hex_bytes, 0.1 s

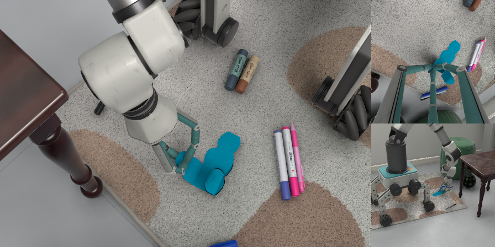R -21 859 259, 29 95 -14, 84 -32 -43, 0, tips 0 -7 198, 3 3 197, -5 2 198. Base. Camera 916, -2 93 36, 100 2 0

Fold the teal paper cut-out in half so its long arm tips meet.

7FD7E68518DE8127F0DFE800800800800800800800800800800800800
